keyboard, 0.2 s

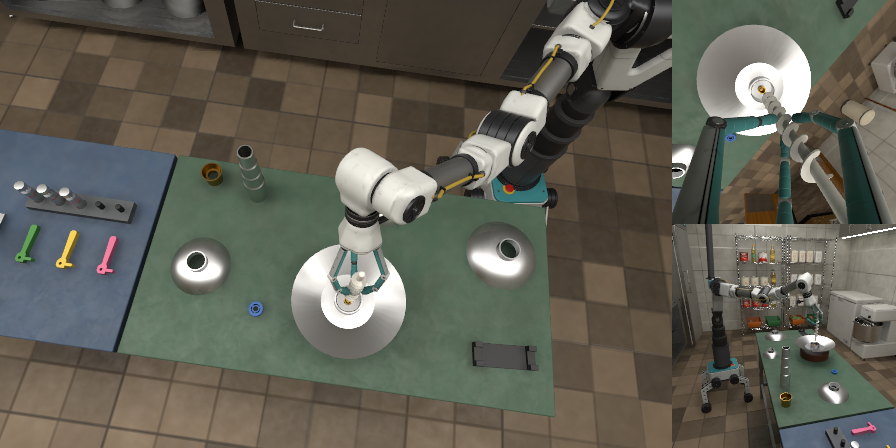R 79 846 181, 2 91 -41, 4 -41 -91, 25, tips 0 -18 197, 17 10 199, -15 11 199. Base. Camera 1105, 4 93 35, 100 -5 0

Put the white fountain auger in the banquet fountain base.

> a1 f1 x1
